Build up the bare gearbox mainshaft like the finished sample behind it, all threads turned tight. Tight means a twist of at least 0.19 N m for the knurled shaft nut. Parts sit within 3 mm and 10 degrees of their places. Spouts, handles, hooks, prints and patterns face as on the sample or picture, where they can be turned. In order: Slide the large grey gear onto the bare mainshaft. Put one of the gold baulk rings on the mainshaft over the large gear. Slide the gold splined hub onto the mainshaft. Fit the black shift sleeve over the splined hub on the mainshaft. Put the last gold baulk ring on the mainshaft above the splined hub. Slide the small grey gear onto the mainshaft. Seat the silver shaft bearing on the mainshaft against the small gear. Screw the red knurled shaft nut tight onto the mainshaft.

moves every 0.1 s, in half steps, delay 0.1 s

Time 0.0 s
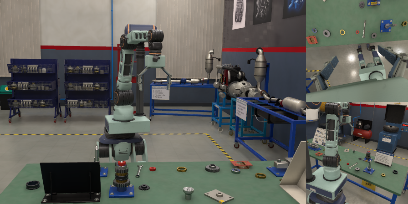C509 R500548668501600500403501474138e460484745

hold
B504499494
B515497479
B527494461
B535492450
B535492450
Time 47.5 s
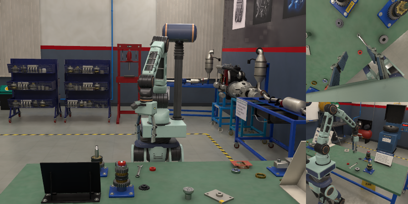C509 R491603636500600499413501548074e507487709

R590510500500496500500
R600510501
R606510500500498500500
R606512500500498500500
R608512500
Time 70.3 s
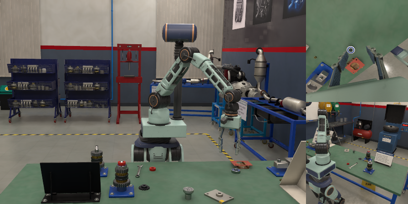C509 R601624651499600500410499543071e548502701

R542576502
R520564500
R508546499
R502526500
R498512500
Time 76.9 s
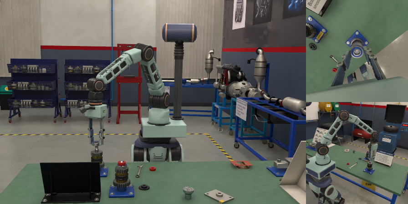C509 R427609639500600499409501542046e483499694

R500498500
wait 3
R502508502
R502520502
R500524502
R500522500
R500518500
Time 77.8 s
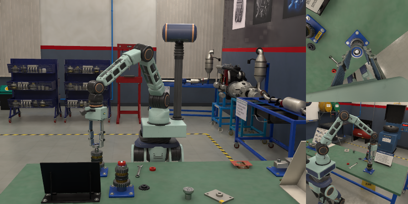C509 R427612640500600499409501542046e483500693

R500514500
hold
hold
R500504500500500500510
R500504500500500500508
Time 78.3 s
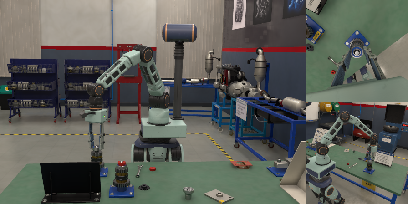C509 R427615640500600499409501542046e482501692

hold
hold
R502498500
R502490500
R500484500
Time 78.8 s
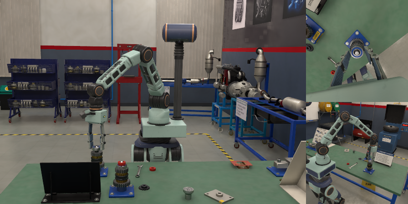C509 R427615640500600499409501543054e482501692

R500480500
R500482500
R500488500
hold
hold
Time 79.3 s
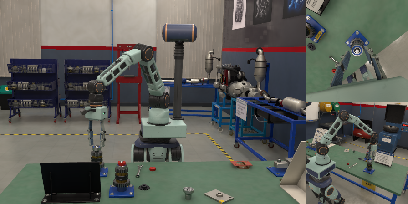C509 R427611640500600499409501543054e483499693

hold
R500500500500500500469
hold
hold
hold
hold
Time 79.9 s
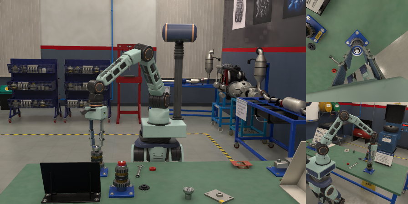C509 R427611640500600499409501543033e483499693

hold
R500504500
R500514500
R500522500
R500524500
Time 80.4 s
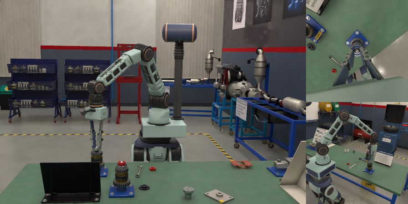C509 R427612640500600499409501542023e483500693

R500534500
R500544500
R500554500
R500562500
R495506494
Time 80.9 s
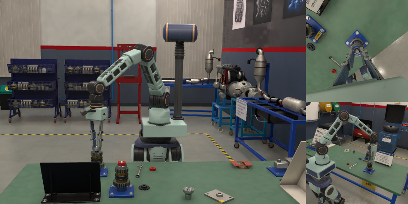C509 R427612640500600498409501542023e482500692

hold
hold
hold
hold
R502504502
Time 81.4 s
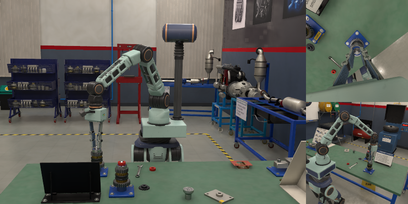C509 R427613639501600499409501543023e482501692

R504508504
hold
R500502502
R500502502
hold
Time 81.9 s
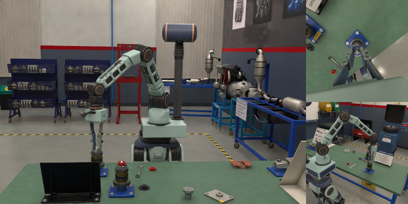C509 R427614640500600499409501542023e482500692

hold
hold
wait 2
R500510500
R500520500
R500524500
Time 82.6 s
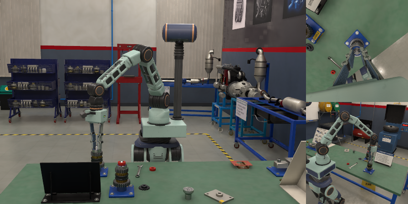C509 R427615640500600499409501543023e482501692

R500536500500502500500
R500546500
R500554500
hold
R500550500
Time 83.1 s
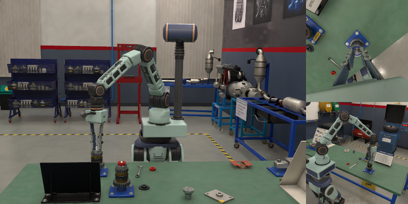C509 R427615640500600498410501543023e482501691

R500534500
R500516500
R500504500
R500494500
R500492500
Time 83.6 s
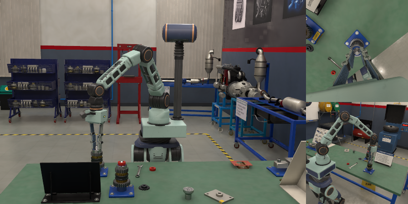C509 R427615640500600499410501543023e482501692

hold
hold
hold
R502488500500492500533
R504474502500484500500
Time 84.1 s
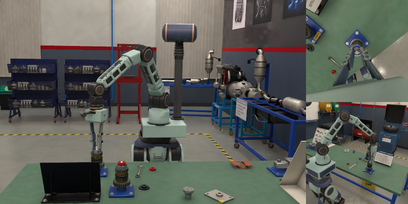C509 R427614640500600499410501543024e482500692

R516466505500476500500
R535466507500466500500
R557478511500462500500
R576492515500462502500
R586504516500462500500
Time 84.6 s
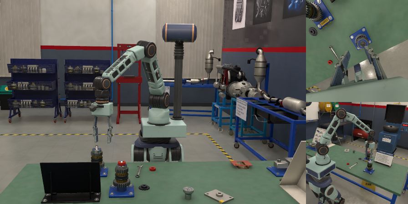C509 R437607642500600498401500516056e487495699

R588510516502462500500
R588514516502462500500
R588514516500462500500
R588514518500462498500
R588516518502462498500
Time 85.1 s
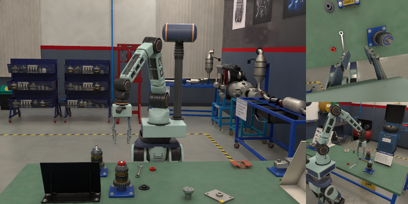C509 R461610646499600498402499480056e496489708

R586522516502462500500
R586526516500462500500
R582532517500462500500
R580540517502462500500
R572552514502462498500
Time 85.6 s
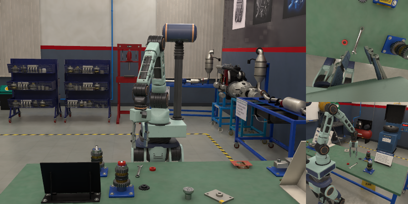C509 R484617651499600499416499446056e501486713

R563562512500462498500
R549566512500464498500
R537568509500464500500
R520562504500470500500
R510552501500476498500
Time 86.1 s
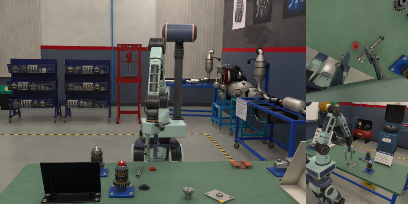C509 R498634654499600500439499421056e503490703

R504538500500486498500
R502524500500496500500
R500512500
hold
hold
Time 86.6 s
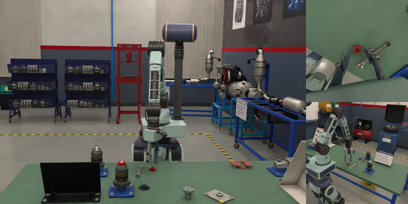C509 R498642654500600500446500416056e502494695

hold
hold
R500512500
R500524498500502500500
R502528498
R502522498
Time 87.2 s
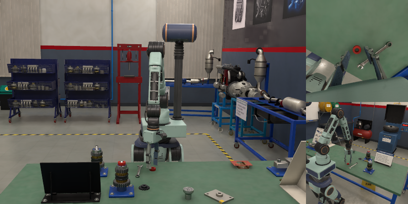C509 R498644654500600500446499416056e501496693

R500512500
hold
hold
R500500500500500500460
R500500500500500500460
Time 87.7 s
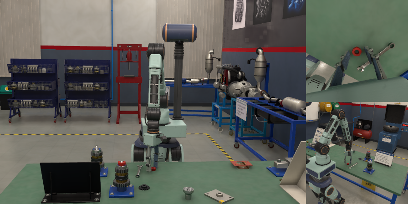C509 R498647654500600500445499416056e501498690

R500500500500500500460
R500500500500500500460
R500500500500500500466
hold
R500498500
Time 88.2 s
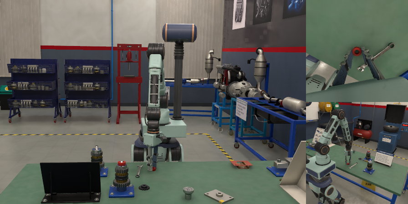C509 R498647654500600500445500416033e501498690

R500486500500494500500
R500470500500486500500
R500452500500476500500
R500436500500468500500
R498420500500464500500
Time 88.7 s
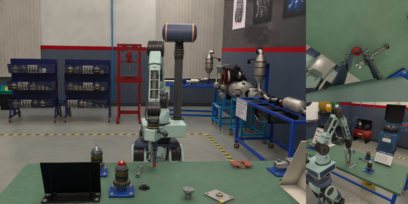C509 R499639654500600499457499410032e501494696

R494410499500462500500
R480408496500462500500
R463414491502464500500
R441426489502464498500
R426440487500462500500
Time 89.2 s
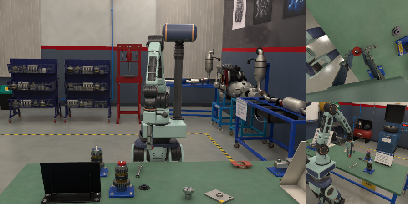C509 R493616653500600499491499400032e501486715

R414456484500462500500
R408470482500462500500
R404482481500462500500
R402486481500464502500
R402490481500464502500
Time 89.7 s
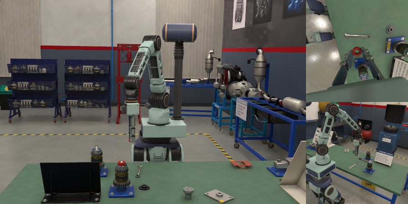C509 R469606648501600499526499403032e495486717

R404490481498462502500
R402490481498462502500
R404490483498462502500
R406494481498462500500
R410498482500464500500
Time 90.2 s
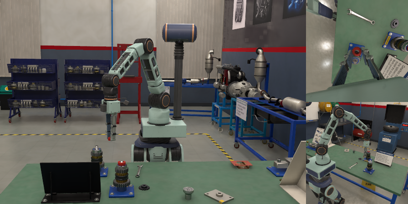C509 R442603643501600499558498418032e483491710

R426510485500470502500
R445518489498476502500
R467522495
R488522499e482508498
R500514498
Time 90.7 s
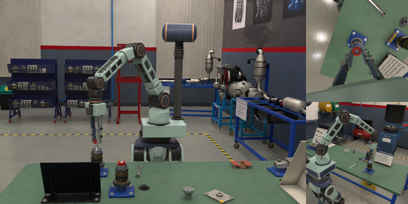C509 R427607640501600498574498432032e472497705

hold
hold
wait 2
R500506500500498500500
R498512500e488506501
R498516500e482508504
